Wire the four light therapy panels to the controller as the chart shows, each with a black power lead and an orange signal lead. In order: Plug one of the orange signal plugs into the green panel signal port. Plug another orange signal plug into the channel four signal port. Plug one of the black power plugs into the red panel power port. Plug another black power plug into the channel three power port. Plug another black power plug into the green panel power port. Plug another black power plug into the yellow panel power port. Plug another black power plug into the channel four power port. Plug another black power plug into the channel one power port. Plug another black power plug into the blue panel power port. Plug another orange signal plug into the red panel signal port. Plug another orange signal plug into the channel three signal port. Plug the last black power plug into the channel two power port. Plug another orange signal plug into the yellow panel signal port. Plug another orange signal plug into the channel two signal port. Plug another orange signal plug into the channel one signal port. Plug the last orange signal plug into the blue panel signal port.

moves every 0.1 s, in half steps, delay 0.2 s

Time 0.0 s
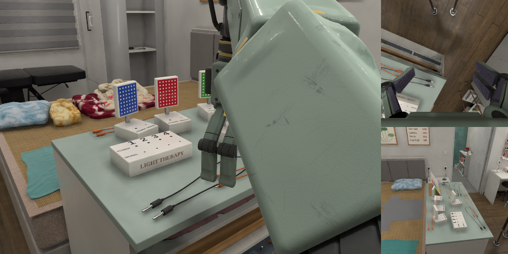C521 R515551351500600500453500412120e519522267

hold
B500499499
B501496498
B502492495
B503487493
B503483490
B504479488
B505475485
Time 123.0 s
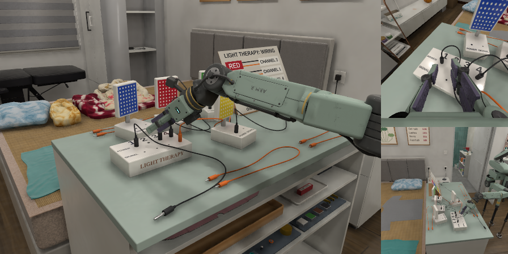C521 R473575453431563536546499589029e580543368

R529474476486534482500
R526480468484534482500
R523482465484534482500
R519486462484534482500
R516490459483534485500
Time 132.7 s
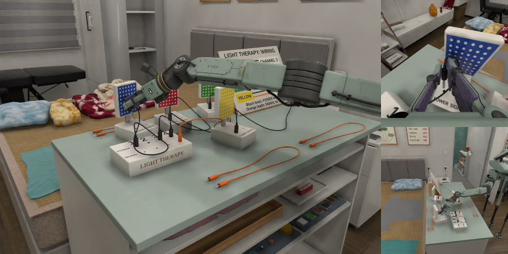C521 R444574499420553527531498595012e561537423

R501524502
R503544503e498512501
R501544502e497512503
R500524500
R502514499
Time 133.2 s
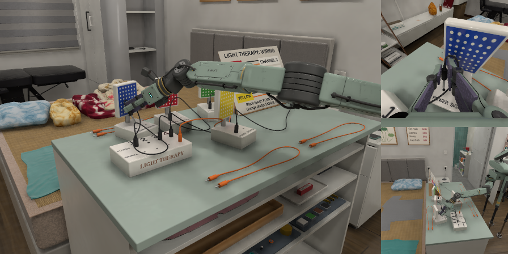C521 R444579500420553527531498595012e561539422

R502512499
R500510500
R502510499
R509506496
R517504493
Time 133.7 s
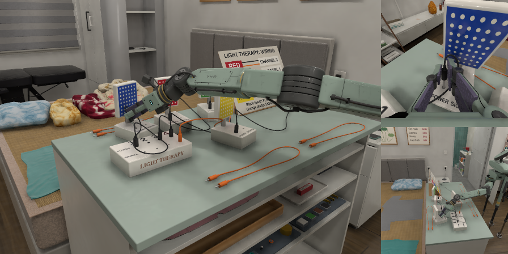C521 R445583500420553527531498595012e560540422

R520504492
R519506495
R517510493
R517512493
R515512494
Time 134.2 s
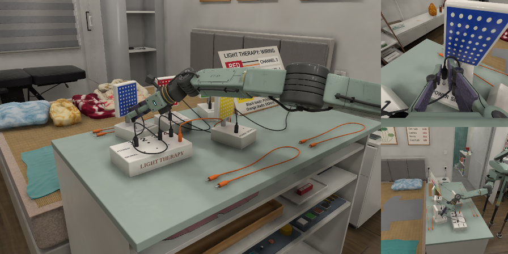C521 R447582498419552528531498595013e561539419

R511510496
R507514497
R504520499
R502526499
R500532500
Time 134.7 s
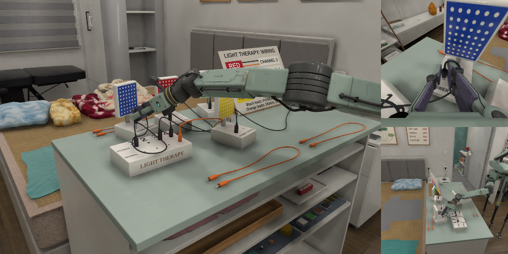C521 R450583498419552528531498595013e561538416

R500538500
R502540499
R504540499
R504544499
R500546500
